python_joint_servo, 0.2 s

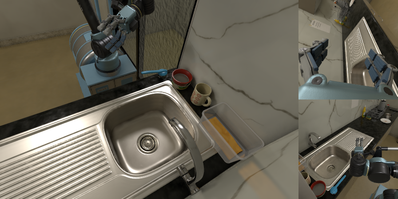R joints -27 -25 100 -72 93 -11, 647 -70 1107, 38 -87 -32, -33 19 -92, 107. Camera 1203 -203 1474, -50 33 -80, 47 88 7
arm.servo_j([-0.473, -0.430, 1.750, -1.252, 1.627, -0.198])
arm.gripper.move(0.107)

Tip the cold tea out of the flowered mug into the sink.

arm.servo_j([-0.494, -0.444, 1.727, -1.177, 1.508, 0.024])
